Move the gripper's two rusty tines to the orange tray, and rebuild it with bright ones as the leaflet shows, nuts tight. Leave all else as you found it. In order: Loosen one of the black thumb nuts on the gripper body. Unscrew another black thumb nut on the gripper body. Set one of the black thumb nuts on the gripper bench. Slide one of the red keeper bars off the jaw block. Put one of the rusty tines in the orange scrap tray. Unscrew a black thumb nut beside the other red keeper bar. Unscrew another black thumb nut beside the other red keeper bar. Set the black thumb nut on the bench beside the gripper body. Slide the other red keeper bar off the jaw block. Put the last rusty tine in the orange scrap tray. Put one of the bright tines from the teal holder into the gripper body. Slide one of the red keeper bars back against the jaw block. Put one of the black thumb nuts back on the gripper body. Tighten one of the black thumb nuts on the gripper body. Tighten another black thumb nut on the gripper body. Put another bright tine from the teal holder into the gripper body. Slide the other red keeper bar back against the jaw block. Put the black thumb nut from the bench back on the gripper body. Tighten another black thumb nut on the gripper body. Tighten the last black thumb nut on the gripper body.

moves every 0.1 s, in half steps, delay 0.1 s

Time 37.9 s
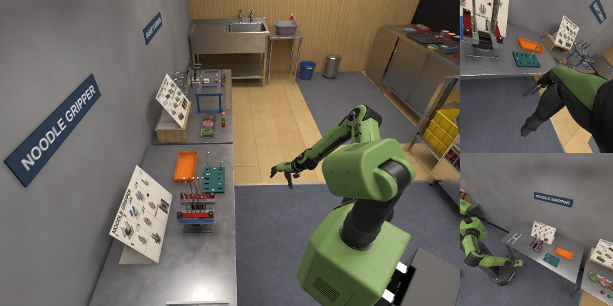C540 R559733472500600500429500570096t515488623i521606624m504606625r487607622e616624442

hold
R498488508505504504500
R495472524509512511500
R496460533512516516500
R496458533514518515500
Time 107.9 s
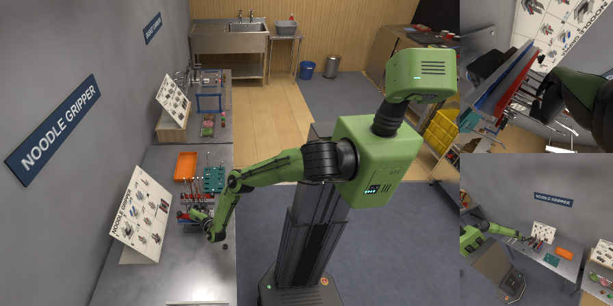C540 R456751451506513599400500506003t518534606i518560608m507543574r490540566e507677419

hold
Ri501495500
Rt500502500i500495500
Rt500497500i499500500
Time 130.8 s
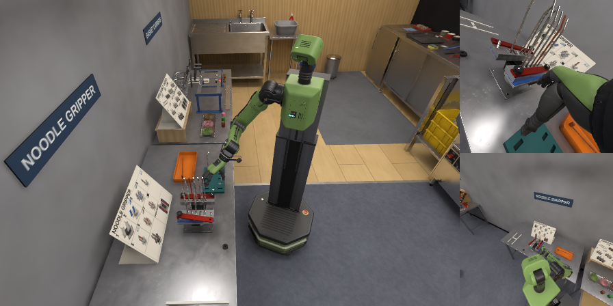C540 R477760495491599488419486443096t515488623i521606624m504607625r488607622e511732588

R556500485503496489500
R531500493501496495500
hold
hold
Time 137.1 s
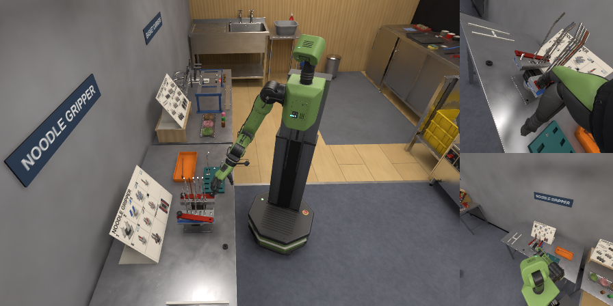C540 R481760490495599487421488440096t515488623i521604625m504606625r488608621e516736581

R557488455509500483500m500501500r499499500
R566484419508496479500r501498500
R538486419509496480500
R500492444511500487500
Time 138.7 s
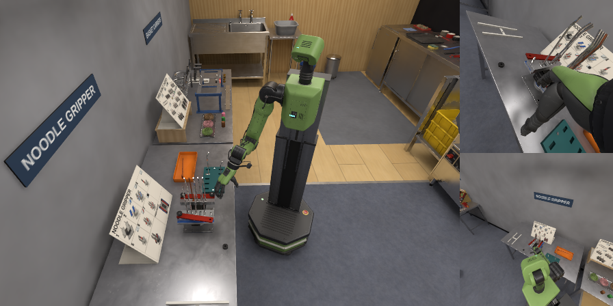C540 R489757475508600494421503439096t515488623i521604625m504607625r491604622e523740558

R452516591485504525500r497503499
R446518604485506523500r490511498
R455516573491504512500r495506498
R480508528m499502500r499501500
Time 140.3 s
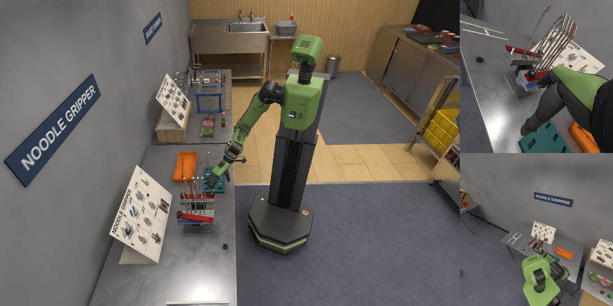C540 R480760492493599486420486441096t515488623i521604625m504606625r487607621e514734585

hold
R505500497
R530494473507500491500
R557486447510498482500
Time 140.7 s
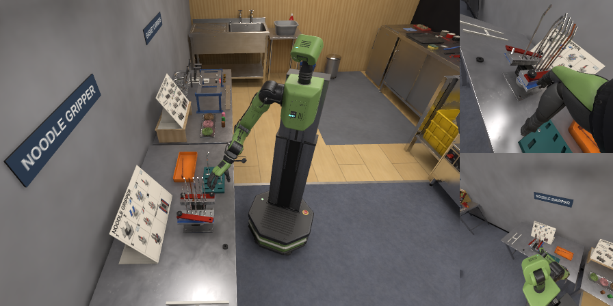C540 R481760492494599486420487441096t515488623i521604625m504606625r487607621e516736582

R562484433511496479500
R548488436508494482500
R521492441508498486500
R495494452508500490500
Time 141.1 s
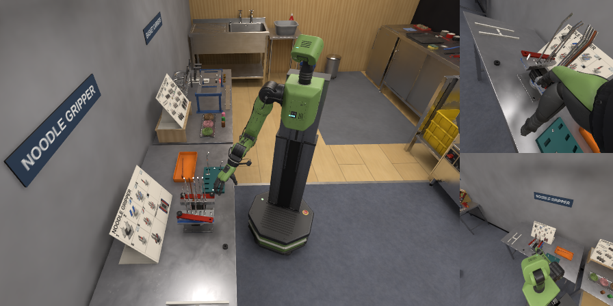C540 R492757478508599493421502439096t515488623i521604625m504606625r487607621e525740561

R472502496500502504500
R456512547490504518500
R448516582485504525500
R446514593487504522500r490505500
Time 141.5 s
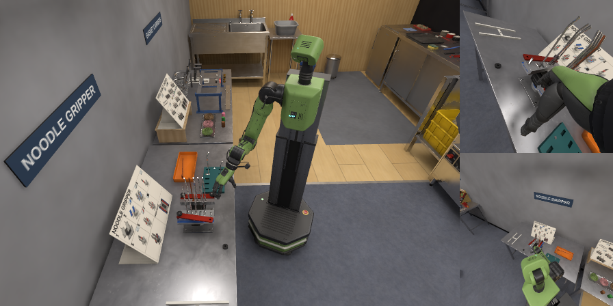C540 R487758479502600491421496439096t515488623i521605625m506606625r496597623e520739570

R471508561495504508500m495506500r493509498
R515500514505504492500r499502500
R555488456510500482500m500501500r501500500
R566482419510496478500
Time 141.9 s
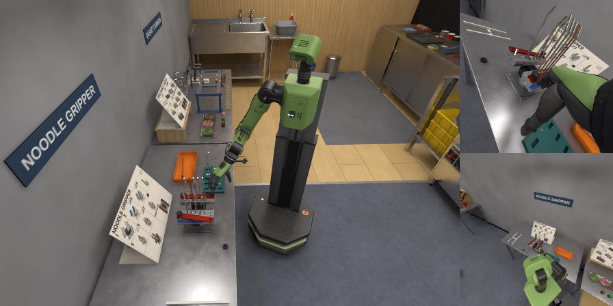C540 R485759489499599489420492440096t515488623i521604625m504607626r486608622e521739574

R537486418509496480500
R499492443509500488500
R468504498500502504500
R454512548491502520500
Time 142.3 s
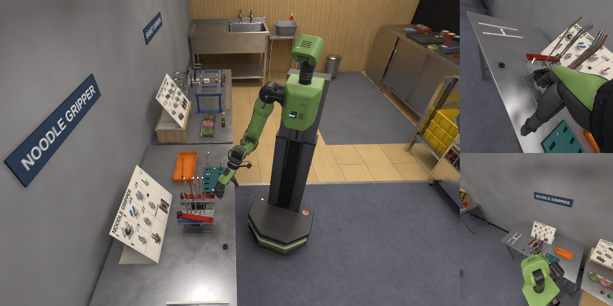C540 R489757475508599494421503439096t515488623i521605625m504606625r490606622e523740558

R450516583485504525500
R448516589487504522500r493509498
R473508560495504508500r495509498
R515500514505504492500r498502499
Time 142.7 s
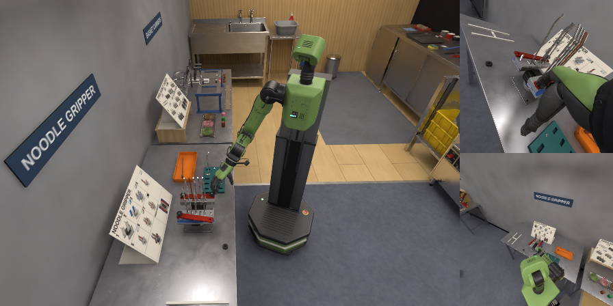C540 R482759490495599487421488440096t515488623i521604625m504606625r488608621e516736580

R555488456510500482500r499499500
R566484419510496478500
R537486418509496480500
R499492443509500488500
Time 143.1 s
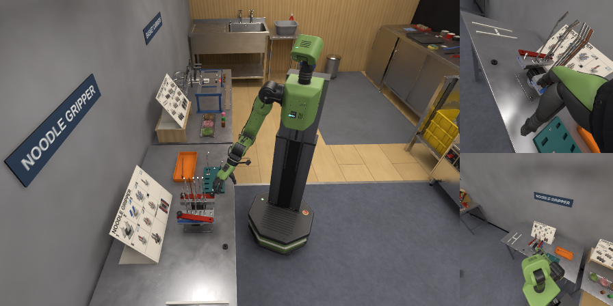C540 R492757477508599493421502439096t515488623i521604625m504606625r487607621e524740561

R468502498500502504500
R455512550490502518500
R451516582485504525500
R447514592487506522500r490506499
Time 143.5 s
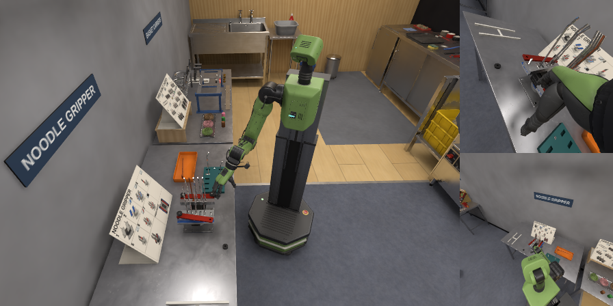C540 R487758481499599490421493439096t515488623i521604625m509602626r492599623e520739570

R471508564495506508500r494510498
R512500516505504492500i499503499r499502500
R554488454509498483500
R566482419511494479500
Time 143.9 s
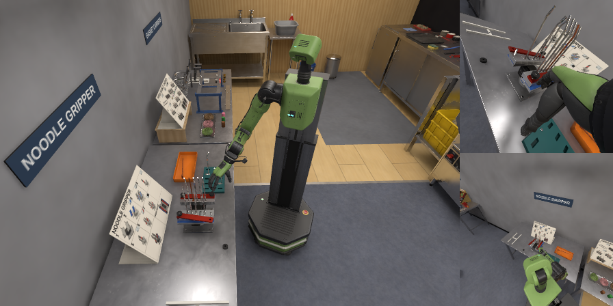C540 R487759486501599490420494440096t515488623i521605624m504606625r487608622e520739574

R538486419511496479500
R500492442509500488500
R468504498499502503500
R452512549490504518500
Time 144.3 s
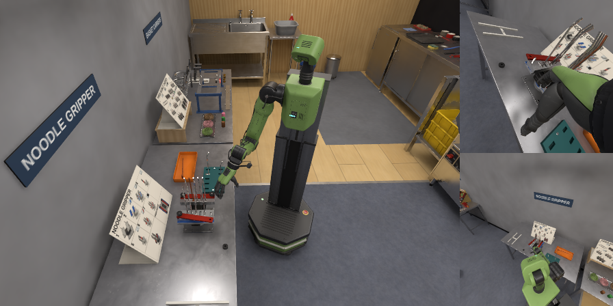C540 R491756474510599495421505439096t515488623i521606624m504606625r487607622e523740557

R450516583485504525500
R448516589487504522500
R473508560495504508500m497506499r494509497
R512500516505504492500m498504499r499502499
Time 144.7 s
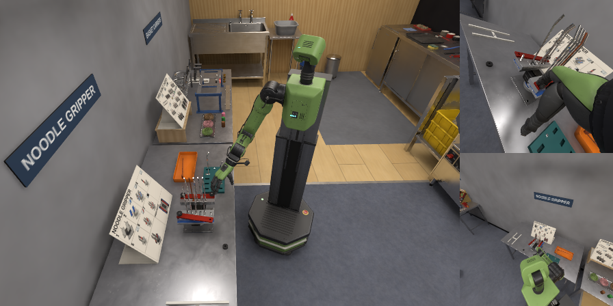C540 R482759489495599487421488440096t515488623i521605624m505606625r487607622e517736580

R553488457510500482500m499501500
R566484419510496478500r501499501
R540486418509496480500
R500492444509500488500
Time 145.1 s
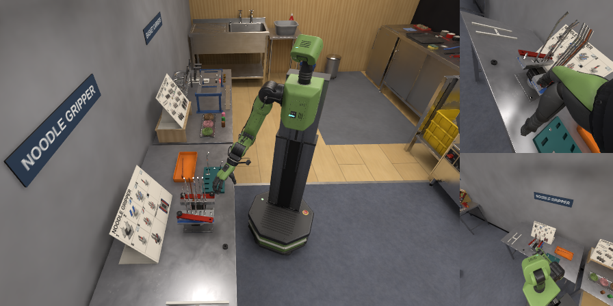C540 R492757479507599492421501439096t515488623i521606624m504607625r487608622e524740561

R467502499500502504500
R454512548491502520500
R450516581485502525500
R447516592487506522500r491507498
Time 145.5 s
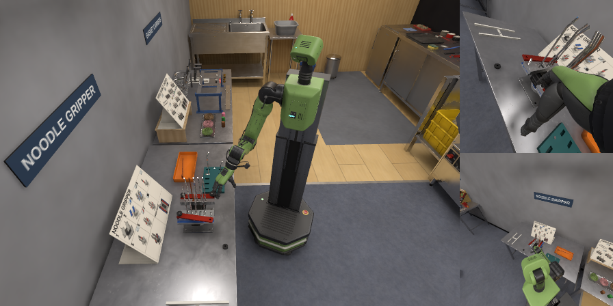C540 R487758479501600491421495438096t515488623i521606624m506607625r496597624e520739570

R471508564495506508500m496504499r494511497
R512500516505504492500m497504499r498502499
R554488454510500482500m499501500r500499500
R566484419510496478500m499500500
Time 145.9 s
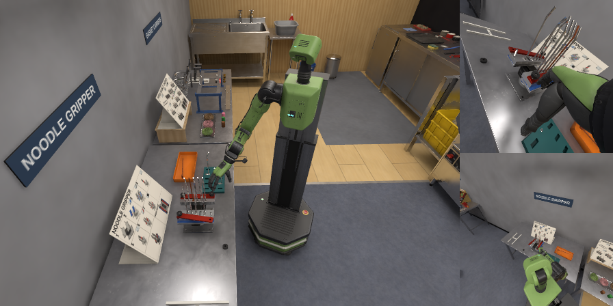C540 R485759489499599489420492440096t515488623i521606624m504607625r487608621e520739574

R540486418509496480500
R500492444509500488500
R467502499500502504500
R453512551491502520500
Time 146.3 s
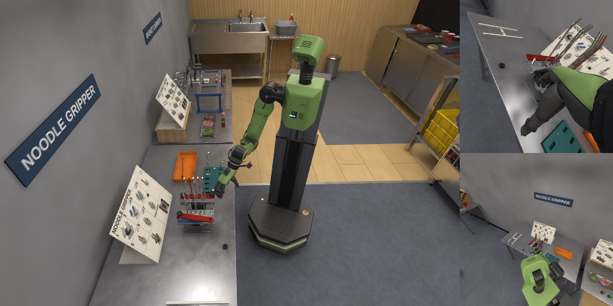C540 R491756474510599495421505439096t515488623i521606624m504607625r487607621e523740558

R454518590485504525500r498502500
R450518604485504523500
R458512571489502513500m497506499r497506499
Rm499501500r500501500
